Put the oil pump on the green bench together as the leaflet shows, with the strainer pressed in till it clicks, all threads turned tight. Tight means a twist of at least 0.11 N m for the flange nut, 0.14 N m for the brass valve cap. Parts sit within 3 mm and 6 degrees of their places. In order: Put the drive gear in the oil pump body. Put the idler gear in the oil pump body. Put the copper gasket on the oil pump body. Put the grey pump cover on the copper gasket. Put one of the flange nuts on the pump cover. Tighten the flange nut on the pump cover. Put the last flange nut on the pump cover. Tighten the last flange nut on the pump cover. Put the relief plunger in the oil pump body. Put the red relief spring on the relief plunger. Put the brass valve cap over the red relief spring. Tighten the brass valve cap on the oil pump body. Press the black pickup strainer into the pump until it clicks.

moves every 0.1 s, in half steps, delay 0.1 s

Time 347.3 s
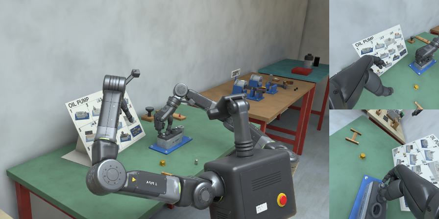C519 R507658616500600500424500435008t517531624i515565625m506544574r490540566l478539560e593638621 L467612551538587533566500425070t515496625i524411626m506411626r490460566l478461560e465626460

hold
Rt499497500i500495500
Ri500495500
Rt500506498i501493498l501500499
Rt501523491i504478490m500500498r500501498l501501498
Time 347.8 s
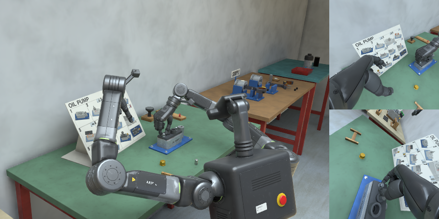C519 R507658617500600500424500435003t516533624i516560626m506544574r490540566l478539560e593638621 L466612551538587533566500425070t515496625i524411626m506411626r490460566l478461560e465626460

Rt504538481i508466480m500500497r500500497l501500497
Rt504537480i508465478
Rt504539477i509462475m500500497r500500497l501500497
Rm500500497r500500497
R503498500500504500500m500500497l501500498
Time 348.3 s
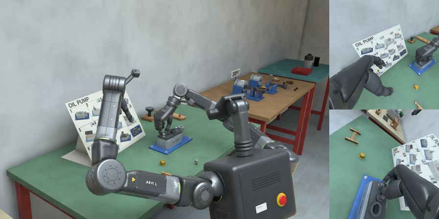C519 R507658617500600500424500436000t518537623i516558625m506544570r490540562l479539556e593638621 L466612551538587533566500425070t515496625i524411626m506411626r490460566l478461560e465626460

R503498500500506500500t502533483i507466481m500500497r500500497l500500498
R503498500500512500500t500526488i505473486m500500497l500500498
R503498500500516500500t499518493i504480492m500500497r500501497l500500498
R503498500500522500500t499517493i503482492m500500497r500501497l500501498
R503498500501526498500t500519492i502479491m500500497
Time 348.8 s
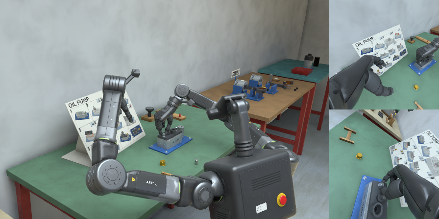C519 R507658617500600500417500444000t517537623i519559625m506544566r490540558l479539553e595639622 L467612551538587533566500425070t515496625i524411626m506411626r490460566l478461560e465626460

R504498498500528500500t501524490i502475488r500501498l500501499
R504498501500528500500t503528487i505471485m500501498l500501499
R503498502500528500500t505532484i507468483r499501499e521488505
R503498502500530500500t506536480i507465479r499502499l500501499
R503496502502530501500t508539477i509462476
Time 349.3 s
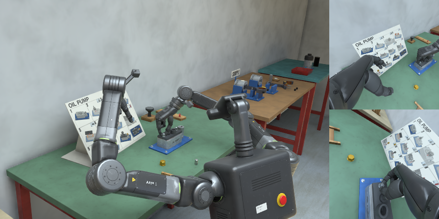C519 R507658617500600499406500466000t513537623i516558625m506545563r490542556l478541551e600637624 L466612551538587533566500425070t515496625i524411626m506411626r490460566l478461560e465626460

R503496502502528501500
R503496502500520500500
hold
hold
R502496504502510501500
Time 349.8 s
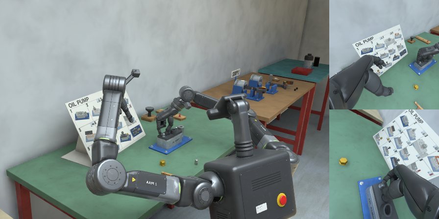C519 R507658616500600499402500482000t511538623i517558625m506545563r490543556l478542551e604635624 L467612551538587533566500425070t515496625i524411626m506411626r490460566l478461560e465626460

R502496504502518501500t512539477
R502496504502514501500
hold
hold
R502496504501498498500t511530485i506471484
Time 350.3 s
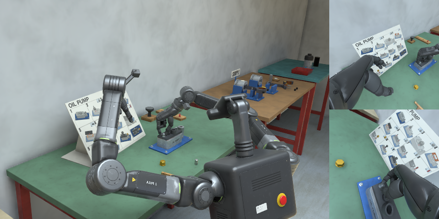C519 R507658616500600499401500490000t510538623i517557624m506545563r490543556l478542551e605634625 L467612551538587533566500425070t515496625i524411626m506411626r490460566l478461560e465626460

R502496504501496498500t504511496i502489496
R504494505500490500500t500499500i500501500
R504492505500480500500t500499500i500501500
R502492504502464501500t499499500i499502500
R503494500500448500500t500498500
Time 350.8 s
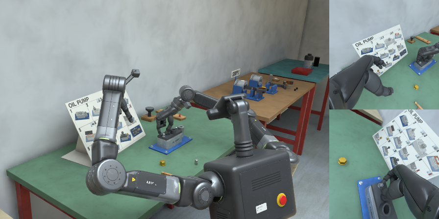C519 R507657617500600500402500479002t511536623i517561625m506545563r490543556l478542551e604635624 L466612551538587533566500425070t515496625i524411626m506411626r490460566l478461560e465626460

R502498497500440500500t501494500i500503499m500500502r500499501l500499501
R502502497500442500500t502494501i499505500r500499502e454508482
R503502500500462500500t503494501i499505500m500499507r500498506l500499504
Rt503495502i499502501m500497506r500499504l501497505
Rt501495501i499499500m500499507r500497505l501499506
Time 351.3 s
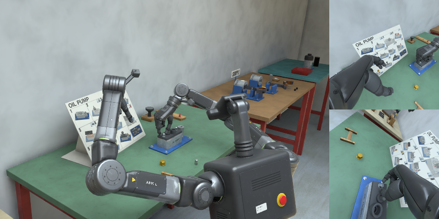C519 R507657617500600500420500441008t515532623i515566625m506544567r490541559l478540553e595638621 L466612551538587533566500425070t515496625i524411626m506411626r490460566l478461560e465626460

Rt501495501m500500505r500498503
Rt500500501i500498500m500501504r500500505l501500504
Rt499503501i501496500
hold
Rt498505500i500495500
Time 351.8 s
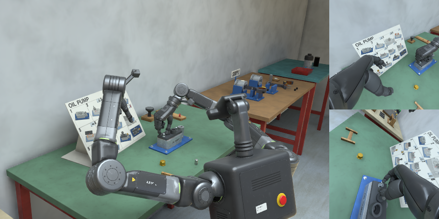C519 R507657617501600500420500441005t517533625i516563625m506543574r490540566l479539560e594638621 L467612551538587533566500425070t515496625i524411626m506411626r490460566l478461560e465626460

Rt499505500i500496500
Rt499505500i499500500
Rt500509497i501491497l500500499
Rt502524489i504476490m500500497r500500497l500500498
Rt503527487i505473488l501500497
Rt502519492i504480492m500500497r500500497
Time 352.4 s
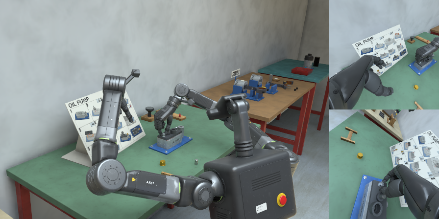C519 R507657617501600500419500441000t515538624i516560625m506544573r490540566l479539559e595638621 L467612551538587533566500425070t515496625i524411626m506411626r490460566l478461560e465626460

R502496497500502500500m500500497r500500497l501501497
R506496495500504500500t509517492i504477489m500500497r500500497
R508496496500506500500t510521490i503474487m500500497l500500498
R508496496500512500500t511525487i505471484m500500497r500500497l500500498
R508496496500516500500t512529484i507468482m500500497l500500498
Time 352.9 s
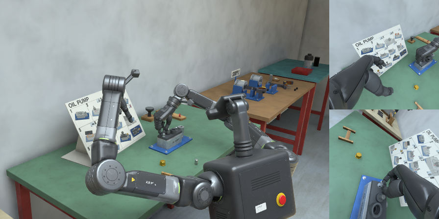C519 R506658618500600500418500443000t510543622i516557624m507544568r490540561l479540555e595638622 L466612551538587533566500425070t515496625i524411626m506411626r490460566l478461560e465626460

R509496494500522500500t510530482i507466479m500500497r500501497l500501498
R512496501500528500500i508467478m500500497l500501498
R512496504500530500500t509523485i507466478m500500497r500501498
R511498505500532500500i507467478m500500497r500501499l500501499
R511498505500534500500m500500498r500501499l500501499e521486505
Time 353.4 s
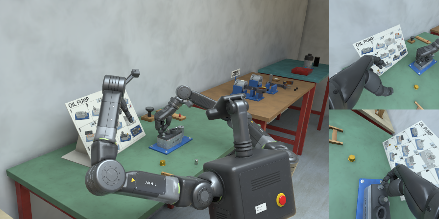C519 R506657616500600500408500461000t510556616i517553623m506545565r490541557l478541552e599637623 L466612551538587533566500425070t515496625i524411626m506411626r490460566l478461560e465626460

R513498506501534498500i507467478r500501499l500501499e520482502
R513498506501534498500r499501499
R513498506500532500500r499501499
R514498508500520500500
Rt510518489i506470481m500500498r500501499l500501499
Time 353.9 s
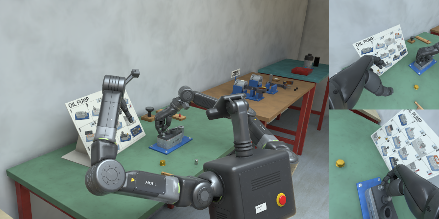C519 R506657616500600500401500488000t509556616i518551623m506546564r490542556l478542551e604634624 L466612551538587533566500425070t515496625i524411626m506411626r490460566l478461560e465626460

Rt508512493i505476487r500501498l500501498
Rt507505498i504483493m500501497r500501498
R513498506t506497501i502491497r500501498l500501498
R505498506501490498500t506490504i502498501r500501498
R498500506501482498500t506486504i502502502m500498499r500501500l500500501
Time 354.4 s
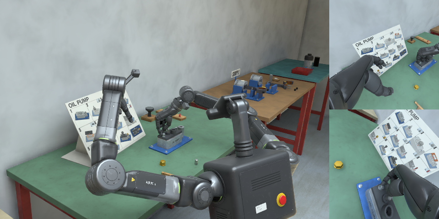C519 R506657616499600499400499491000t508554617i516554624m506548562r490543554l478543549e605633624 L466612551538587533566500425070t515496625i524411626m506411626r490460566l478461560e465626460

R498502503500484500500t506502499i503487495m500497502r500499503l501498503
Rt507518490i505472483m500497503r500499504l501498504
Rt509528483i506464474m500499502l501499502
Rt508524485i504467476
R509496501501502498500i507470478r500500499
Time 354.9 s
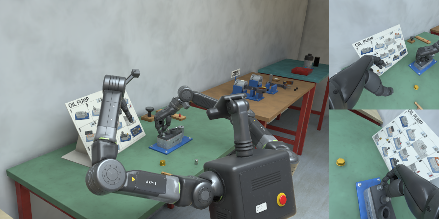C519 R505658617500600499402499482000t509555616i518549623m506545563r490543557l478542552e602635624 L466613551538587533566499425070t515496625i524411626m506411626r490460566l478461560e465626460

R517496504500508500500t509512494i505479487m500500502r500500501l501499501
R523496506500514500500t507492504i500498498m500499504r500499504l501498504
R521496508500506500500t504476508i497514503m500499507r500497506l501498506
R515496506501490498500t504474508i497515503m500498510r500498507l500499504
R511496505501468498500t505476508i498513502m500499507
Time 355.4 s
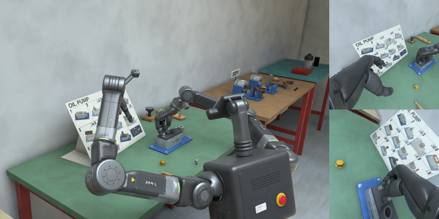C519 R506657616499600500401499486000t508553617i517555624m506545566r490541561l479540555e604634624 L466612551538587533566500425070t515496625i524411626m506411626r490460566l478461560e465626460

R504502498500448497500t507480505i499505501m500499504l500500502
R498500499500438500500t504493501r500500502e456514486
R500502500500440500500t502495501i500499500
R503502502500460500500l500500501
R504500501t497497501
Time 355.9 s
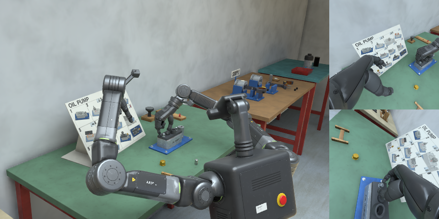C519 R507657617500600500415500447010t518529624i515565626m506543574r490540566l479539559e597637622 L466613551538587533566499425070t515496625i524411626m506411626r490460566l478461560e465626460

hold
Rt495497500
Rt495501500i500497500
Rt496505500i500494500
R505498503500502503500i501494500
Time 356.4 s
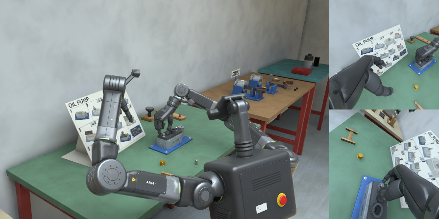C519 R507657617501600500420500441010t518529625i515565626m506543574r490540566l478539559e595638621 L467612551538587533566500425070t515496625i524411626m506411626r490460566l478461560e465626460

Rt498505500i501494500
Rt499505500i500498500
Rt499505500i500498499
Rt500506498i501490497
Rt502522491i505473489m500500498r500500498l501500498
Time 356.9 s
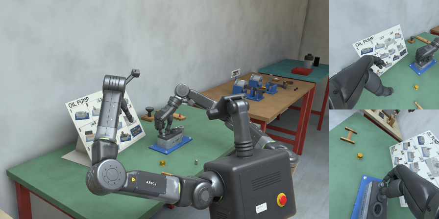C519 R507657617500600500419500441001t515536625i515561626m506543574r490540566l478539559e595638622 L467612551538587533566500425070t515496625i524411626m506411626r490460566l478461560e465626460

Rt505536480i509460478m500500497r500500497
Rt506541475i510456471m500500497l501500497
Ri510456472m500500497r500500497
R504498498500502500500m500500497r500500497l500500498
R502498497500506500500i510455471m500500497r500500497l500500498
R502498497500512500500t504539476m500500497r500500497l500501498
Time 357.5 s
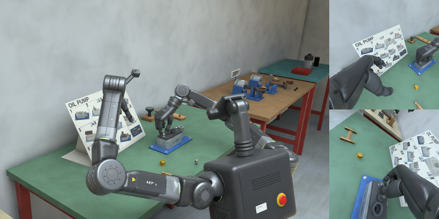C519 R507657617499600500419499442000t517539624i515560626m506544570r490540562l479540556e596638622 L467612551538587533566500425070t515496625i524411626m506411626r490460566l478461560e465626460

R502498497500516500500
R504498498501522498500t505539476i510456472m500500497r500501497l500501498
R503498500501526498500
R503498500502528501500m500500497l500501498
R503498500502530501500r500501498l500501498
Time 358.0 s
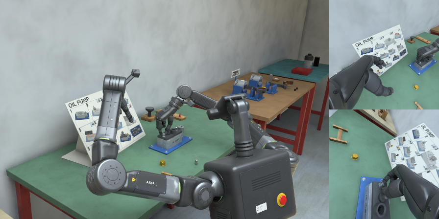C519 R507657617500600500410500456000t514539624i516559626m507544566r490540558l479541553e599638623 L467612551538587533566500425070t515496625i524411626m506411626r490460566l478461560e465626460

R502498501500530500500e518486503
R502498501500530500500t509539476m500501498r499501499
R502496501500528500500
R502496501500528500500t511539476r499502499
R503496502500518500500
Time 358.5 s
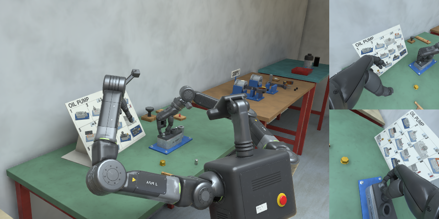C519 R507657617499600500402499481000t511539623i516559626m507545563r490541556l478542551e604635625 L467612551538587533566500425070t515496625i524411626m506411626r490460566l478461560e465626460

R502496504
R502496504503502500500t514539476
hold
hold
R502496504500510500500
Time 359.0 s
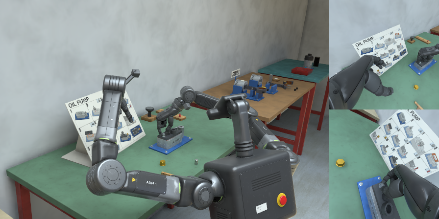C519 R507658617500600500401500489000t510539623i517559626m507545562r490543556l478542551e605634625 L467612551538587533566500425070t515496625i524411626m506411626r490460566l478461560e465626460

R502496504500518500500t515540476
hold
R503496502501506498500
Rt507525483i509461474
hold
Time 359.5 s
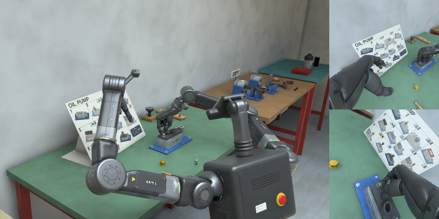C519 R507657619500600500400500498000t513552618i517554624m507545562r490543556l478542551e606633625 L466613552538587533566499425070t515496625i524411626m506411626r490460566l478461560e465626460

R507498490500496500500t503489506i499504501m500499512r500497510l501497509
R505498496500486500500t505494504i501495498
R506498502500478500500t507509496i504481490m500499508r500499506l501499505
R503498502500482500500t509527483i508465478m500500498r500501498l500501498
Rt509530480i509463475m500500497r500500497l501500497
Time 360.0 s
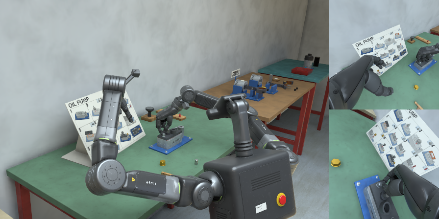C519 R507657619499600501400499491000t512550620i516555624m507543573r490540565l479539559e605634625 L467612551538587533566500425070t515496625i524411626m506411626r490460566l478461560e465626460

R504498498498496499500t509528481m500500497r500500497l501500498
Ri508466476m500500497r500500497l501501498
Ri507468477m500500497l500500498
R512496494500500500500t512524484i507469479m500500498l500500498
R512496487500510500500t509513492i504479487m500499500r500500501l501500500
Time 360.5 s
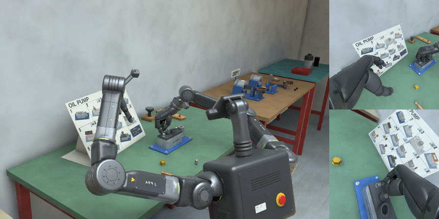C519 R506658619500600500401500488000t509555617i518548622m506545569r490541560l479540554e604634624 L466613551538587533566499425070t515496625i524411626m506411626r490460566l478461560e465626460

R506496482500516500500t506491503i498509504m500499501r500499503l500500502e507486497
R501496488500506500500t505475507i496526509m500498505r500500506l500499505e502488497
R501496496500488500500t504474508i496527508r500500505
R501498498500460500500m500499504l500500504
R498498499500438500500t506484505i497527508r500500502
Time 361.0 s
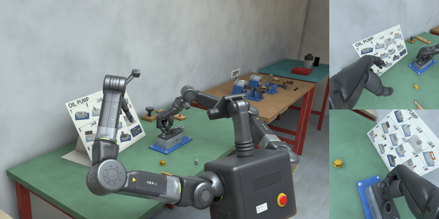C519 R508657617500600501400500491000t508544620i519541617m506544573r490540564l479539558e606632624 L467612551538587533566500425070t515496625i524411626m506411626r490460566l478461560e465626460

R494500498500428500500i496529508
R492504497499428502500t501497500i495532508
R494510498499452502500t499499500i494533507
Rt498501499i494534507
Rt496501499i494537507
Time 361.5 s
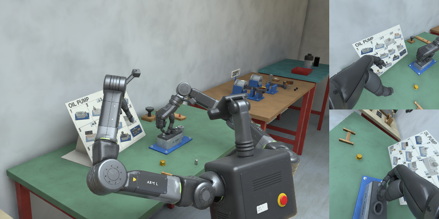C519 R508655617499600500418499442004t519528625i518550620m506544574r490540566l478539560e596638622 L467612551538587533566500425070t515496625i524411626m506411626r490460566l478461560e465626460

Rt495501499i493539506
Rt497498500i493542505
R490514497501498498500i493544504
Rt499497500i493545503
Rt499497501i493546503
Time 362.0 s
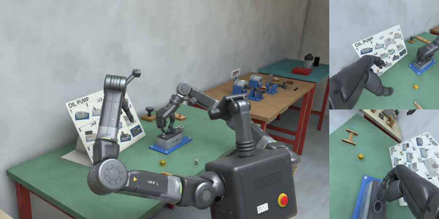C519 R509655617499600500419499441004t515529624i517553622m506544574r490540566l478539560e596637622 L467612551538587533566500425070t515496625i524411626m506411626r490460566l478461560e465626461

R488514496
R488510496
R486506495i494545502
R486500495
R487496494
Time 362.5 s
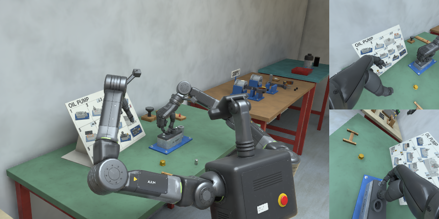C519 R509654618500600500419500441008t515526625i517555623m506544574r490540566l478539560e595637621 L467612551538587533566500425070t515496625i524411626m506411626r490460566l478461560e465626461

R495494497i500498500
Rt499500499i503475501
Ri504472500
Rt501501500
Ri501492499
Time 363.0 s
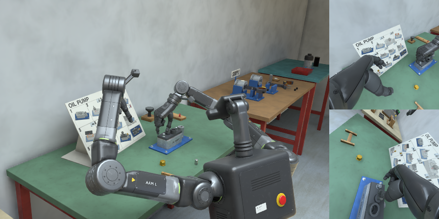C519 R507654617500600500420500441017t514527624i514574626m506543574r490540566l478539560e594636621 L467612551538587533566500425070t515496625i524411626m506411626r490460566l478461560e465626460

hold
hold
hold
R504500498
hold
R504504498
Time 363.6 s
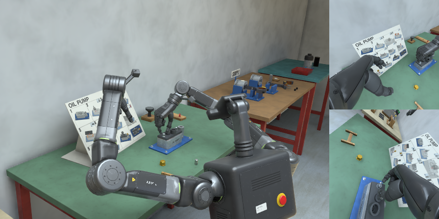C519 R507654617500600500420500441013t515527625i515566625m506543574r490540566l478539560e594636621 L467612551538587533566500425070t515496625i524411626m506411626r490460566l478461560e465626460

R504506498
R503510500
R503510500e502500501
R503510500
R503506500t499499500
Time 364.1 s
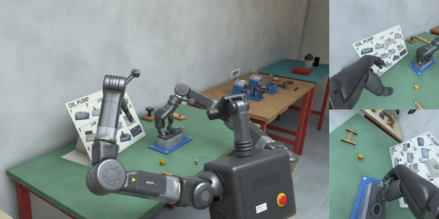C519 R507656617500600500420500441011t516528624i515566625m506543574r490540566l478539560e595637621 L467612551538587533566500425070t515496625i524411626m506411626r490460566l478461560e465626460

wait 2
Rt498497500
hold
Rt499500500i500498500
R503502502498502499500t499503500i500496500
Ri500496500
Rt499503500i500496500
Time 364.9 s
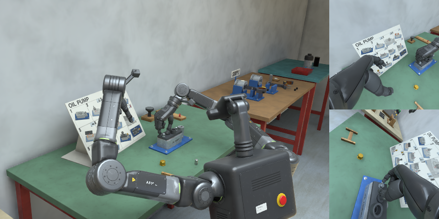C519 R507657617500600500419500441008t516530624i515565625m506543574r490540566l478539560e595637622 L467612551538587533566500425070t515496625i524411626m506411626r490460566l478461560e465626460

Rt498502500i500496500
Rt499502500i501495500
Rt499502501i500501500
R503498500t499502501i500501500
Rt500503500
